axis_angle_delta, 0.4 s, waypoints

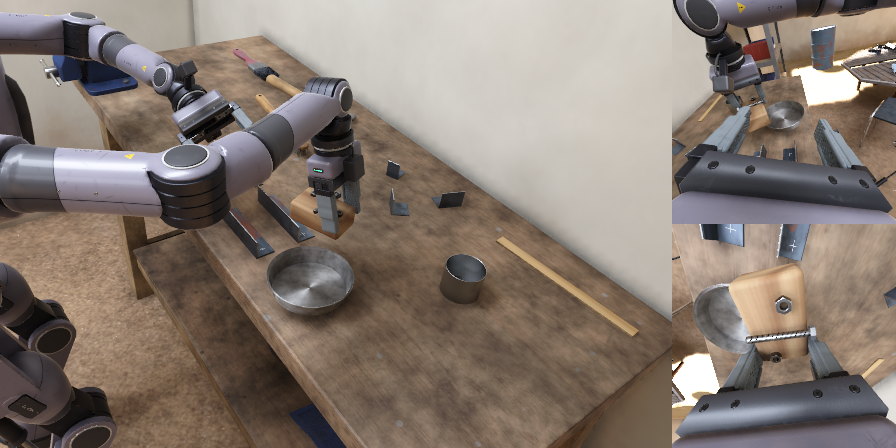R 555 -396 120, 8 -22 -97, 93 38 -1, 61. L 439 -221 183, 7 -97 -23, -93 2 -37, 90. Camera 55 -984 715, 50 60 -62, 81 -58 9

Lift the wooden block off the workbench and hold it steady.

right position: 1.6 6.7 1.3; rotation: 0.26 -0.09 0.96 5.5; gripper: 5.1
left position: 4.9 1.5 -3.3; rotation: -0.51 0.48 0.71 25.7
